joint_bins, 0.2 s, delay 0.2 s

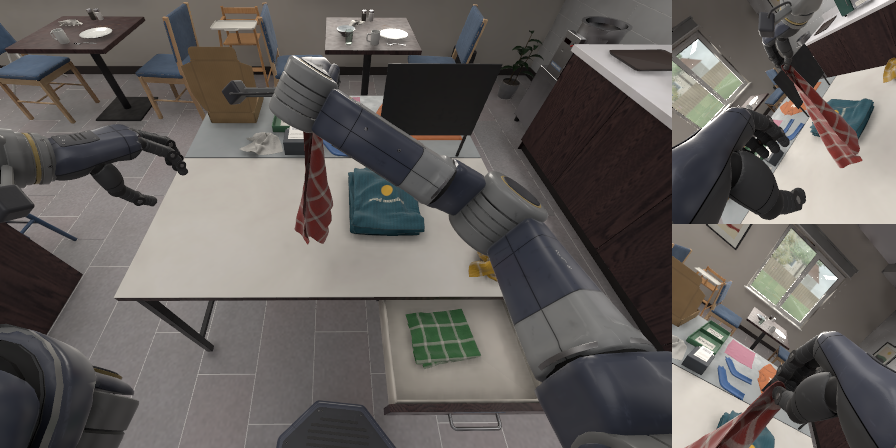R joints -7 80 -62 72 9 -81 61, 641 111 1389, 50 3 -87, 86 6 50, 0, tips 16 43 122, 22 55 125, 5 53 124, -13 50 122, -28 52 109. L joints 87 62 -47 113 95 -84 -17, 415 322 1367, 29 -19 -94, -79 51 -34, 52, tips 15 -13 124, 21 -80 125, 4 -81 125, -13 -81 122, -28 -83 110. Torso joints 832. Base. Head 5 52. Camera 109 16 1686, 61 5 -79, 9 -100 1

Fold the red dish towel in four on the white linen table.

122 130 127 118 127 131 128 0 128 128 128 128 128 128 128 128 128 128 128 128 128 128 128 128 126 128 121 129 127 121 139 128 128 128 128 128 128 128 128 128 128 128 128 128 128 128 128 136 137 129 128 128
